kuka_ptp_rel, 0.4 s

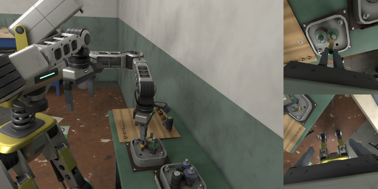R joints 115 24 -80 116 -61 96 -84, 289 -38 288, 0 0 -100, 0 -100 0, 110. L joints 91 33 -97 94 -90 84 66, 466 125 96, 0 0 -100, 8 -100 0, 16. Torso joints 389. Base. Camera 719 -609 621, -32 86 -40, 93 37 5

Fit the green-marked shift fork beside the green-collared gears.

L: PTP_REL {A1 -1.73, A2 -0.10, A3 -0.84, A4 -0.29, A5 -1.56, A6 -1.67, A7 0.01}
L: GRIP(0.0)
